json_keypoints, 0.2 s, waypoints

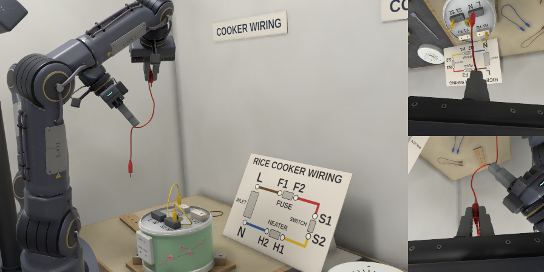R 376 -48 572, 11 70 -70, -99 17 1, 10. L 331 3 444, 56 -10 -82, 17 99 0, 0. Base. Camera 17 -1198 606, 40 90 -17, 91 -41 -7
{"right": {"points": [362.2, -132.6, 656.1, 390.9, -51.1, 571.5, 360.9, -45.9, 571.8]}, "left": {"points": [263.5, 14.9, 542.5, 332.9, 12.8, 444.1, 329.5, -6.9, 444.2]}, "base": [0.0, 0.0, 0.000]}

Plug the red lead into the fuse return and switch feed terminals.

{"right": {"points": [363.4, -118.6, 682.6, 387.5, -34.0, 600.4, 367.8, -30.6, 600.6]}, "left": {"points": [265.4, 15.2, 536.4, 338.2, 32.7, 437.9, 327.9, -26.4, 438.1]}, "base": [-0.1, 0.0, 0.000]}
